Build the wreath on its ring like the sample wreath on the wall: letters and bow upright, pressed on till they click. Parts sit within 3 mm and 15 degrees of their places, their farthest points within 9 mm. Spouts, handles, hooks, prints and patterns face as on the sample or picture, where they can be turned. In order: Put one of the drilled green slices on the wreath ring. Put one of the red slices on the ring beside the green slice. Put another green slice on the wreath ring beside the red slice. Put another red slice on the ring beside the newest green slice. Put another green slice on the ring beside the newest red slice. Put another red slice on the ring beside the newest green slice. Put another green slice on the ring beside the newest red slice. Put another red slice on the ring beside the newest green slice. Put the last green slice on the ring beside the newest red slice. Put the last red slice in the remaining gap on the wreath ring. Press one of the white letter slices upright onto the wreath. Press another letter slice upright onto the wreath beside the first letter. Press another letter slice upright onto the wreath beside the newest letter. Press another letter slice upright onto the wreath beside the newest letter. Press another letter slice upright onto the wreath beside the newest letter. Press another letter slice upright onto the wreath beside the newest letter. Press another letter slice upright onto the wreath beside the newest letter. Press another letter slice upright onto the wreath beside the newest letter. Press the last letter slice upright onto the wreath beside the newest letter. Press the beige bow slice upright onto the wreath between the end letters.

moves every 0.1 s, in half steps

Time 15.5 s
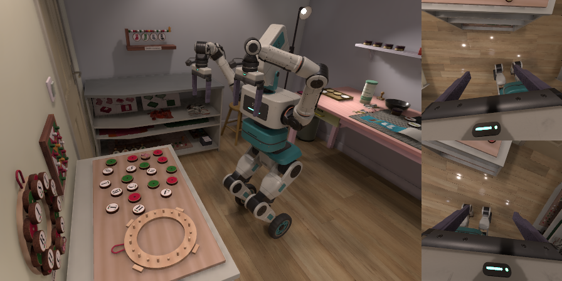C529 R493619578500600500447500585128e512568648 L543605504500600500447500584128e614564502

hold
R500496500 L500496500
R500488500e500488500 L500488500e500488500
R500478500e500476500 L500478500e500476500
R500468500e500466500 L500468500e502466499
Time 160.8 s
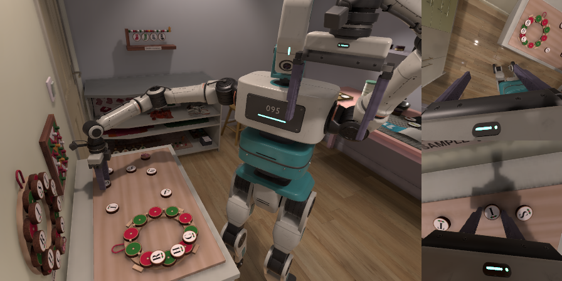C529 R390681463500600500489500599057e446595510 L559555362500600500419500558128e625514386

R500506500500500500500
hold
hold
R500500500500500500475
hold
hold
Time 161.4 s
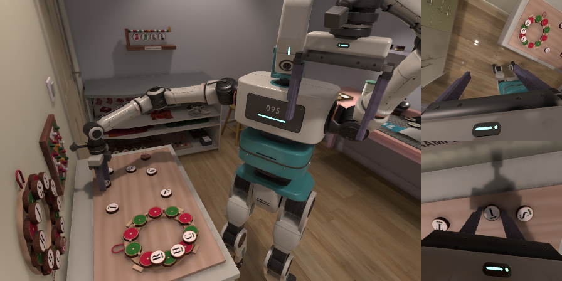C529 R390681463500600500489500599057e446595510 L559554362500600500419500558128e625514386

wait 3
R500500500500500500490
R500500500500500500490
R500498500500500500490
R500482500
R501462497
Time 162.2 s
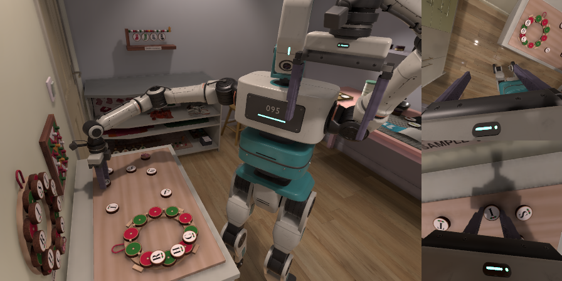C529 R390679463500600500489500599048e446595510 L559555362500600500419500558128e625514386

R509446485500502500500
R520442471
R535456450500504500500
R544474432500506500500
R554488419501506497500e493496464
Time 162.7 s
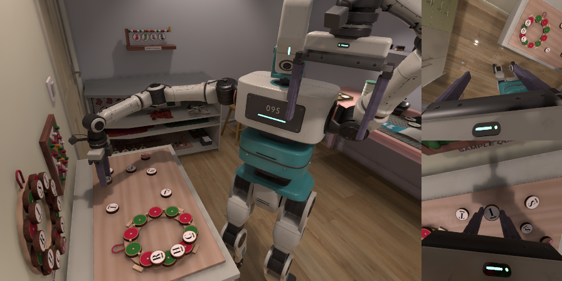C529 R399668450499600500493500600048e445592510 L559554362500600500419500558128e625514386

R556494414499506498500
R558498413500504500500
R559502415500504500500
R556500414499506498500
R558500413499506498500
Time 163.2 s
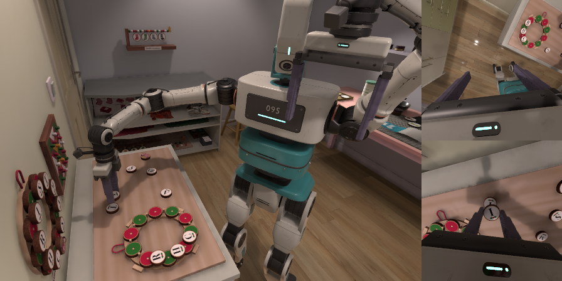C529 R414667427500600500499500600048e444593497 L559554362500600500419500558128e625514386

R558500413500506500500
R558500413498506501500
R556500414e509502431
R556500414498504501500
R556500414500506500500
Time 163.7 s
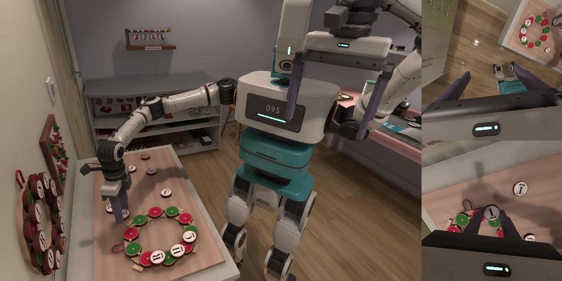C529 R430667403500600500503500600048e447595478 L559554362500600500419500558128e625514386

R558500413500506500500
R558500413500506500500
R557502416498506501500
R550506425498504501500
R541510436498504501500
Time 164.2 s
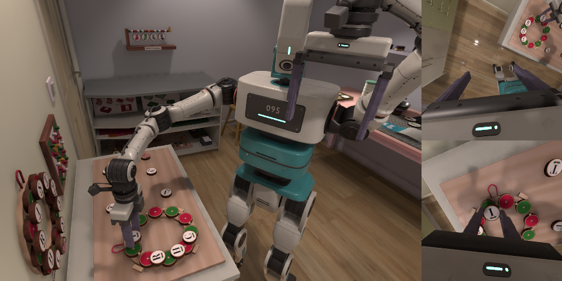C529 R445668381500600500509500600048e456597457 L559554362500600500419500558128e625514386

R531512451498504501500
R522514466500504500500
R513518481e518502477
R507518490e509500490
R501514497
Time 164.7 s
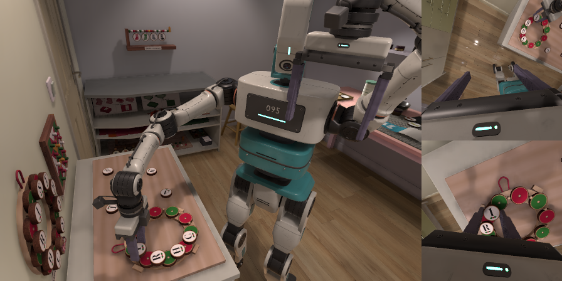C529 R449672374500600500511500599048e462598448 L559555362500600500419500558128e625514386

R500510500
R500506500
hold
hold
R500506500
R500512500
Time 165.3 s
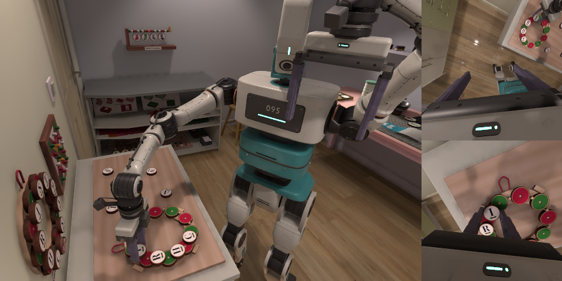C529 R449674374500600500511500599048e462598448 L559554362500600500419500558128e625514386

R500514500
R499514503
R499522503
R500524504
R500520504
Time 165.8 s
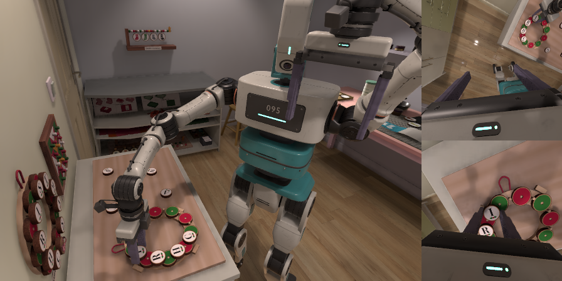C529 R449676374500600499511501599048e463600448 L559554362500600500419500558128e625514386

hold
hold
R501512502
R500504500500500500510
R500502500
hold
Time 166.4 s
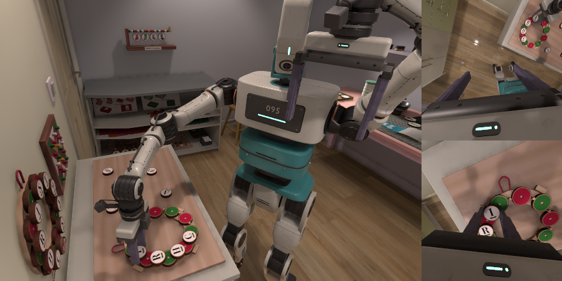C529 R449676374500600500511500599057e462600448 L559555362500600500419500558128e625514386

hold
R500496500
R500480500
R499464503500502500500
R494462516500506500500
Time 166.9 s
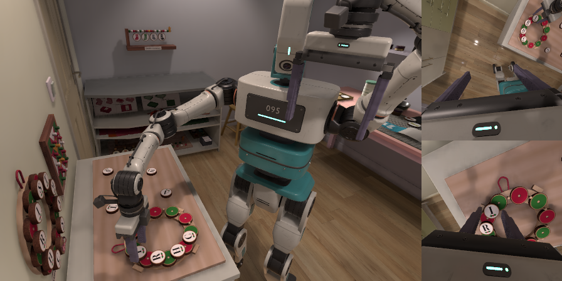C529 R449672374500600499511501599058e461598449 L559554362500600500419500558128e625514386

R488470536502512499500
R479482562500516500500
R472490580500518500500e451494583
R470496594501518497500
R468498602501518497500
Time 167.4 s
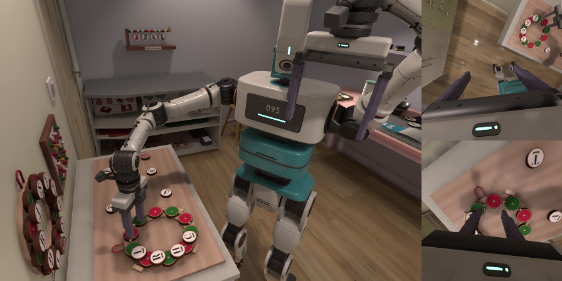C529 R442667395500600499527501596058e450596467 L559554362500600500419500558128e625514386

R467500604502520499500
R467500602500520500500
R467502602502518499500
R467500602502518499500
R467500602502520499500
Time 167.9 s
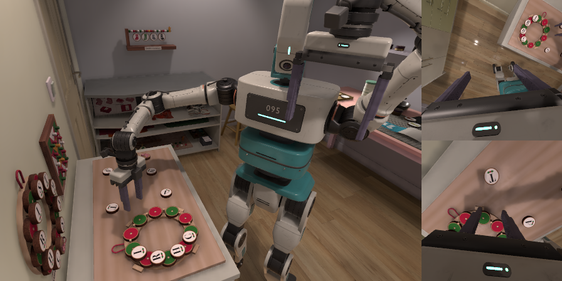C529 R433667423499600499544501590058e445596495 L559555362500600500419500558128e625514386

R467500604502520499500
R467500602499518498500
R467500602500518500500
R467500604502520499500
R467500602502520499500
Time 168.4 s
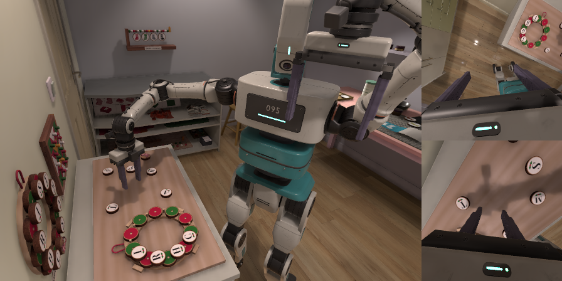C529 R424667452500600500560500580058e448590520 L559554362500600500419500558128e625514386

R467502602500518500500
R467502602500518500500
R467502602502518499500
R467506602502518499500
R471512592500520500500
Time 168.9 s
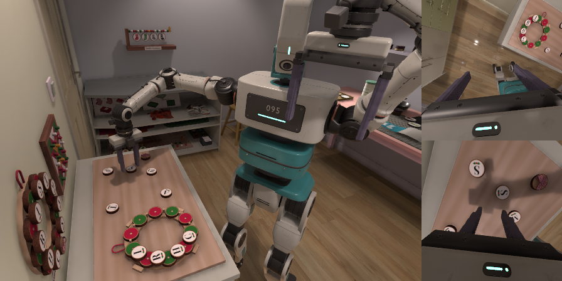C529 R415668479500600500573500568058e456581538 L559555362500600500419500558128e625514386

R475518577500520500500
R482526558502516499500
R487528539500512500500
R493526523
R495520513501504502500
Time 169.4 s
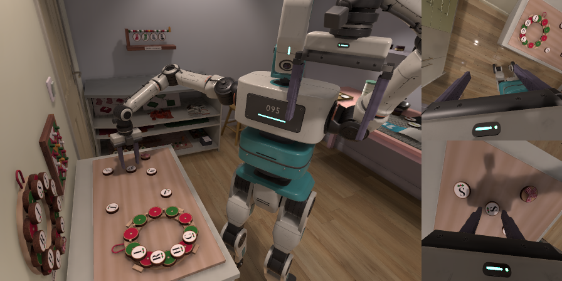C529 R411675492500600499581500559058e459578542 L559554362500600500419500558128e625514386

R498512505
hold
hold
hold
R501518497
R501532497
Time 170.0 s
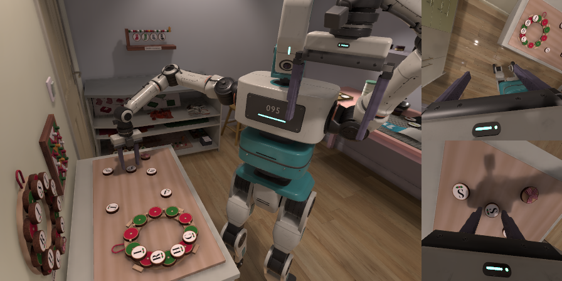C529 R411676492499600500581501559058e458579542 L559554362500600500419500558128e625514386

R500530500
R498516501500500500474
R500506500
hold
hold
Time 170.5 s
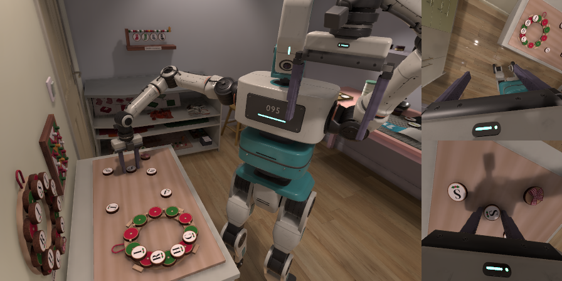C529 R411681492499600500581500559049e457580540 L559554362500600500419500558128e625514386

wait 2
R500500500500500500490
R500500500500500500490
R500498500500500500490
R500482500
R501462497500496500500
R503446483500482500500
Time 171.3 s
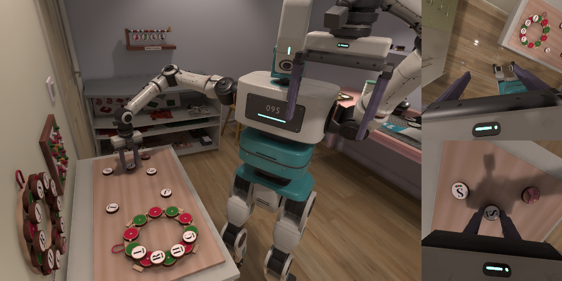C529 R411676491499600500579501561048e458579541 L559554362500600500419500558128e625514386

R508442464499464498500
R514456439501448497500
R523474420502440499500
R525488408500438500500
R526496401500438500500
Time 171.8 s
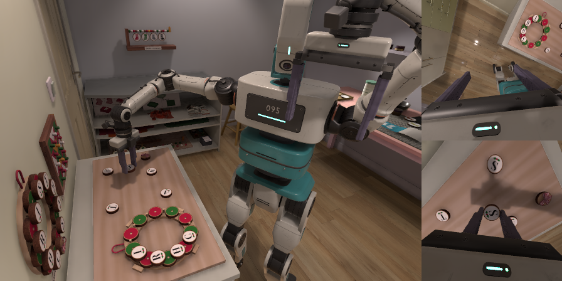C529 R417667471500600500539500592048e455583536 L559554362500600500419500558128e625514386

R526498396500438500500e466526438
R526500396500436500500e469522431
R524498397498438501500e473528424
R530502399500438500500e478526425
R528502400500438500500
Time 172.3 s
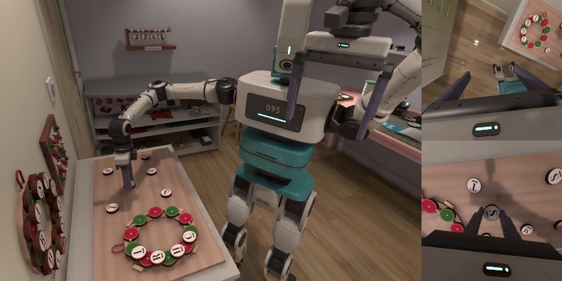C529 R424667443500600501479499598048e447590516 L559555362500600500419500558128e625513386

R526498396498438501500
R527500398498438501500
R527500398498436501500
R527500398500436500500
R526500396500438500500
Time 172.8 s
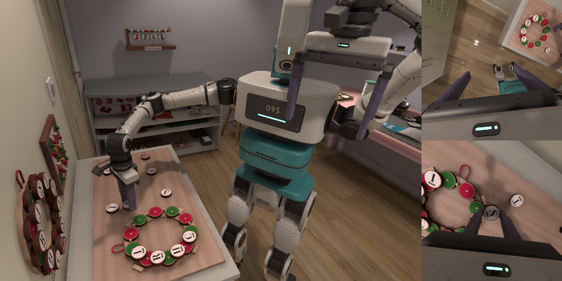C529 R431667415500600500428500569048e445595491 L559554362500600500419500558128e625514386

R526502396498438501500
R526504401498438501500
R524504411498438501500
R519508424499438503500
R513512442499446503500e523496444
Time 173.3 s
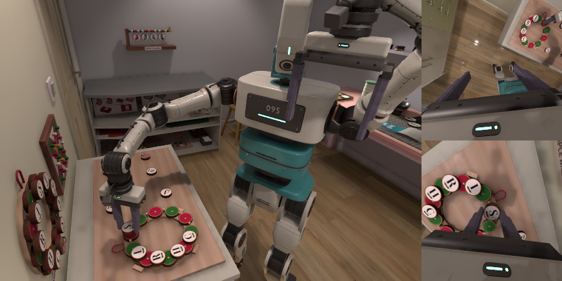C529 R438669391500600500402500518048e451597466 L559555362500600500419500558128e625514386

R511516460498460501500
R505518478498476501500
R502518490500486500500
R500514496
R501510497
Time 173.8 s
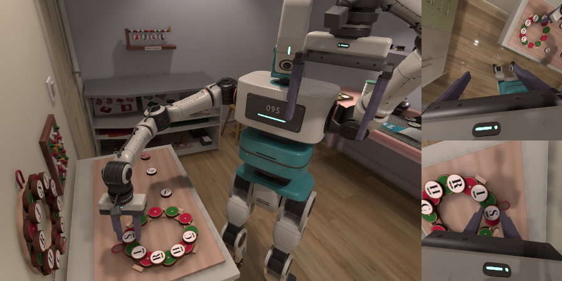C529 R439673386500600500400500501048e454597460 L559555362500600500419500558128e625514386

R500506500
hold
hold
hold
R501504502
R501510502
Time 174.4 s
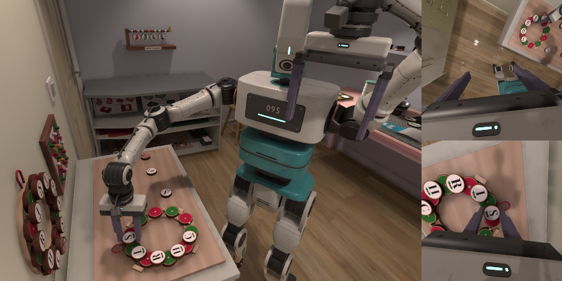C529 R439674387500600500400500501048e454598460 L559555362500600500419500558128e625514386

R501514502
R501516502
R502518504
R500520504
R501522506
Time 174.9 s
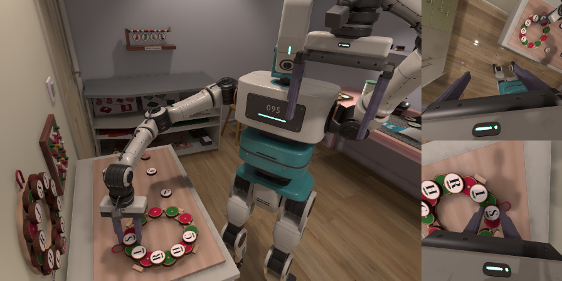C529 R439676387500600499400500501048e455599460 L559554362500600500419500558128e625514386

hold
hold
R501512502
R500504500502500499510
R500502500502500499509
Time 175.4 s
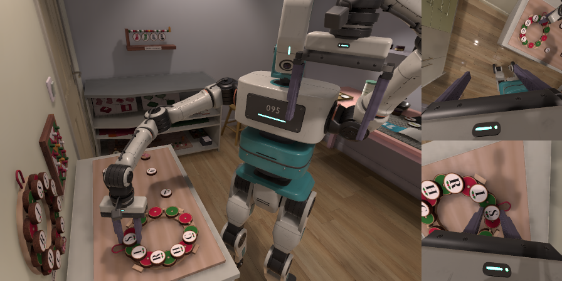C529 R439676387500600500400500501048e454599460 L559555362500600500419500558128e625514386

hold
hold
R502496499
R500480500
R499466503500502500500
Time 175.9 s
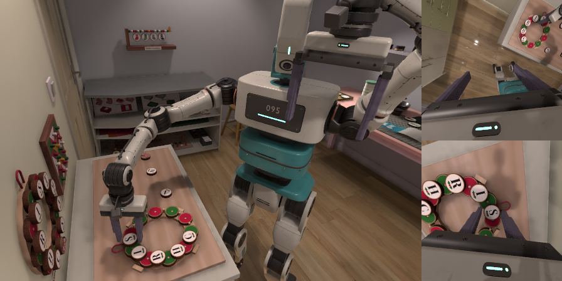C529 R439673387500600500400500501057e454599460 L559554362500600500419500558128e625514386

R489464516500512500500
R478470529500524500500
R463480549500536500500
R452490565500542500500e474490560
R445496577500542500500e474488569
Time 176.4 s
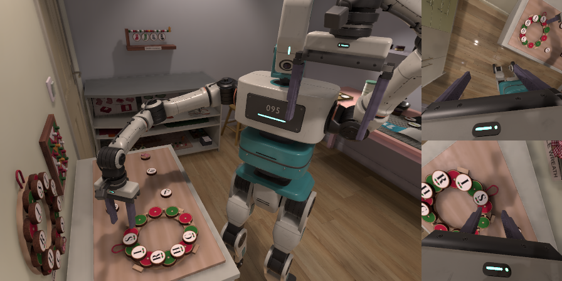C529 R432668397499600500403499526057e449595470 L559554362500600500419500558128e625514386

R442498582499542498500
R441502585501544497500
R441506583502544499500
R445512573500544500500
R455520562500542500500
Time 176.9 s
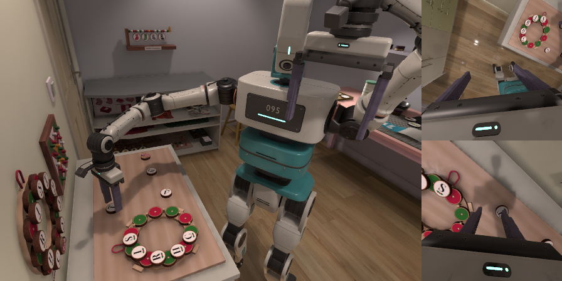C529 R415669421500600500425500566057e445595488 L559554362500600500419500558128e625514386

R466526548500536500500
R478528534501528502500
R485526520501516502500
R493522510502508499500
hold
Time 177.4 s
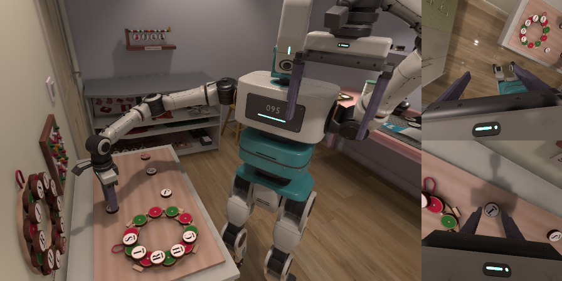C529 R410676427500600500439500579057e445597493 L559554362500600500419500558128e625514386

hold
R500500500
hold
R500504500
R500518500
R500532500
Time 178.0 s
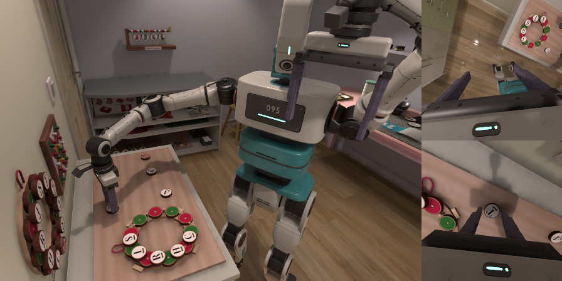C529 R410678427500600501438500579057e445598492 L559554362500600500419500558128e625514386

R500528500
R500516500498500501475
R500506500
R500502500
hold
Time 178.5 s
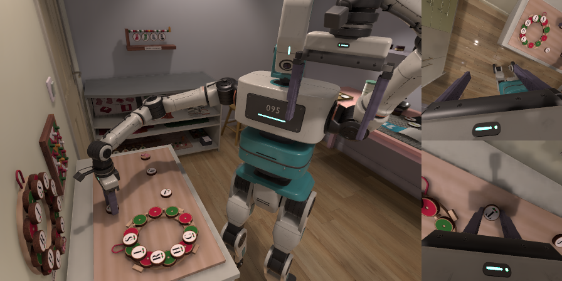C529 R410681427500600500438500579048e446600492 L559554362500600500419500558128e625514386

R500502500500500500490
R500502500500500500490
R500498500500500500490
R500482500
R500462500500498500500
R504446498500482500500e493476503
R506442493500462500500e493468503
